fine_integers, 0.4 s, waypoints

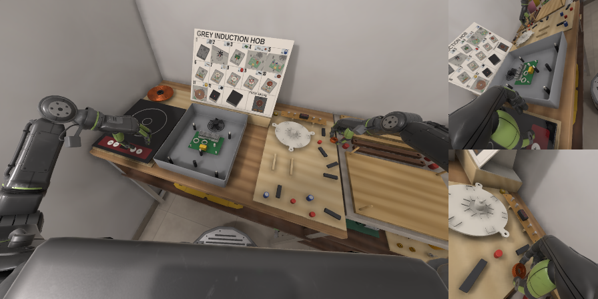R 540 -468 39, 1 -1 -100, 97 25 1, 13, tips 14 26 124, 16 63 125, 7 44 69, -10 40 61, -21 39 55. L 418 336 110, 4 -2 -100, -48 88 -3, 37, tips 15 -21 124, 23 -73 125, 7 -72 125, -10 -40 66, -22 -39 60. Base. Head 3 55. Camera 95 3 555, 57 3 -82, 5 -100 0
53991,-46760,3878,19115,24776,-28,1310,1420,2565,12390,1589,6337,12513,680,4413,6907,-962,3974,6097,-2051,3911,5504,41829,33646,11017,-7649,30140,-426,3683,1492,-2067,12427,2321,-7268,12540,665,-7232,12484,-1027,-4007,6578,-2172,-3877,5952,0,0,0,484,9568

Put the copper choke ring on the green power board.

53613,-41611,11010,17596,25877,-6,49,1745,4659,11792,1820,4439,11838,683,4419,6432,-962,3974,5797,-2055,4013,5211,41801,33645,11025,-7648,30138,-452,3676,1493,-2082,12403,2322,-7334,12533,668,-7238,12480,-1034,-4005,6565,-2142,-3870,5958,13,-1,-3,487,9567
